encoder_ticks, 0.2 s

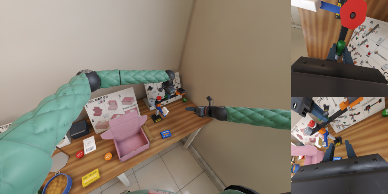R joints 88 82 -124 124 -3 -9 -79, 637 -371 251, 66 53 -53, 39 -84 -37, 34. L joints 80 6 -97 80 80 -73 10, 780 -239 250, 5 -11 -99, 91 41 0, 21. Torso joints 861. Base. Camera 147 -14 864, 72 -5 -69, -7 -100 0
3045,2976,637,3455,2012,1951,1147,34,2957,2111,946,2959,2954,1214,2164,21,861,0,0,2048

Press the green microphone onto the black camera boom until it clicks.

3046,2977,637,3457,2011,1950,1146,34,2959,2111,947,2962,2955,1211,2166,0,861,0,0,2048
